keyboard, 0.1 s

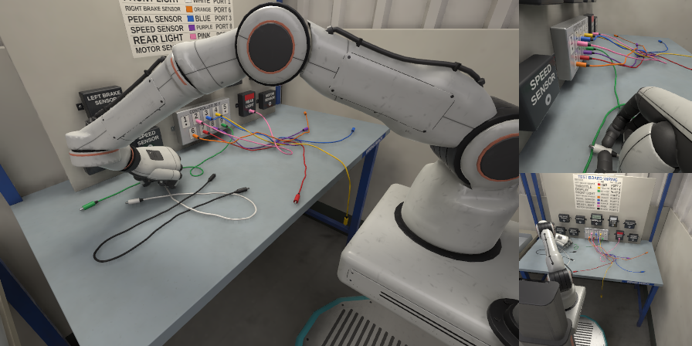R -323 424 672, -30 86 42, 81 -1 59, 0, tips 24 52 154, 26 78 156, 9 64 89, -15 61 79, -31 59 72. Base. Camera 422, -1 52 86, 100 2 0

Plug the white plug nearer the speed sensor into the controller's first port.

-
